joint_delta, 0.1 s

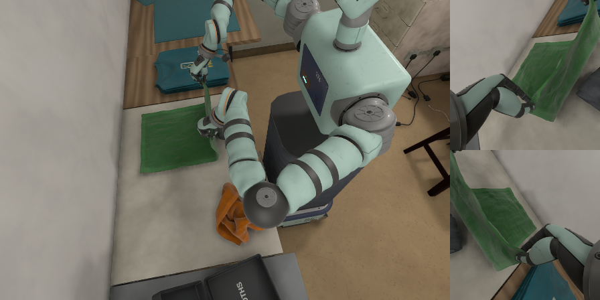R joints 93 85 -90 133 80 -66 85, 432 -220 979, -9 -2 -100, 97 22 -9, 0, tips 13 32 105, 14 43 105, 5 37 53. L joints 86 48 -72 123 86 -97 108, 432 38 980, -8 3 -100, -95 30 8, 0, tips 15 -32 104, 14 -47 105, 5 -38 52. Torso joints 249. Base. Camera 426 501 1648, -4 -51 -86, -98 17 -5

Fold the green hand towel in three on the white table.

R469460473460418530536500t501516494i503485494m500500500 L458479484462427521498500t499489496i502510495m500500500 B500500500
